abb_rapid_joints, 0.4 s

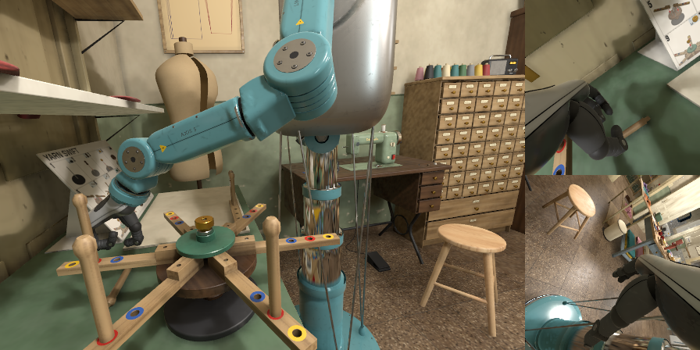R joints -30 49 -33 116 -129 81 28, 2 -254 79, 3 28 -96, -100 -4 -4, 96, tips 15 -12 123, 21 106 124, 4 106 125. L joints -5 37 -5 79 34 -35 27, 397 437 79, 5 -20 -98, -92 -39 3, 12, tips 17 -28 106, 17 -67 108, 6 -43 74. Torso joints 540. Base. Camera -2 803 329, 24 -94 -24, -97 -23 -5
T_ROB_R: MoveAbsJ [-30.4,48.8,-33.4,115.6,-128.6,81.1,28.2], vmax, fine, tool0;
T_ROB_R: g_MoveTo 96.0;
T_ROB_R: Set_thumb [15.1,-12.0,123.1];
T_ROB_R: Set_index [21.2,105.6,124.2];
T_ROB_R: Set_middle [4.1,106.3,125.3];
T_ROB_L: MoveAbsJ [-5.4,37.1,-5.2,79.2,33.6,-35.3,27.5], vmax, fine, tool0;
T_ROB_L: g_MoveTo 12.5;
T_ROB_L: Set_thumb [17.0,-27.7,106.4];
T_ROB_L: Set_index [17.5,-66.8,107.5];
T_ROB_L: Set_middle [6.1,-43.4,74.4];
Set_torso [540.2];
Set_base [0.0,0.0,0.0];

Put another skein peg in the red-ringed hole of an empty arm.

T_ROB_R: Set_thumb [15.0,-12.0,123.1];
T_ROB_L: MoveAbsJ [0.6,34.7,-8.9,66.2,37.9,-27.9,22.3], vmax, fine, tool0;
T_ROB_L: g_MoveTo 12.4;
T_ROB_L: Set_thumb [17.1,-27.9,105.9];
T_ROB_L: Set_index [17.4,-67.0,107.6];
T_ROB_L: Set_middle [6.1,-43.5,74.7];
Set_base [0.0,-0.3,0.0];
